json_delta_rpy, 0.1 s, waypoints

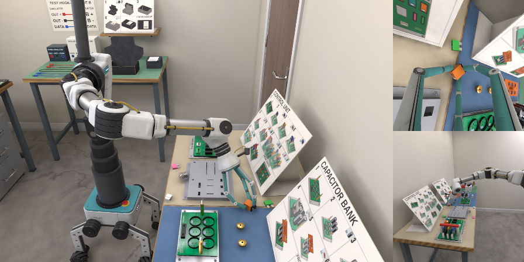R 744 -449 21, 48 -37 -80, -21 -93 30, 30, tips 0 -22 199, 17 10 199, -18 11 200. Base. Camera 651 -1263 799, -10 86 -51, 99 10 -2

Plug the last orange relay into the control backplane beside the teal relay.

{"arm": {"position": {"x": -0.4, "y": 0.1, "z": 0.8}, "rotation": {"roll": 0.3, "pitch": 0.4, "yaw": -0.5}, "grip": 0.16, "thumb": {"thumb_x": 0.0, "thumb_y": -1.5, "thumb_z": -0.2}, "index": {"index_x": -4.0, "index_y": -2.0, "index_z": 0.0}, "middle": {"middle_x": -0.4, "middle_y": -0.1, "middle_z": -1.3}}, "base": {"forward": 0.0, "left": -0.6, "turn_left": 0.0}}
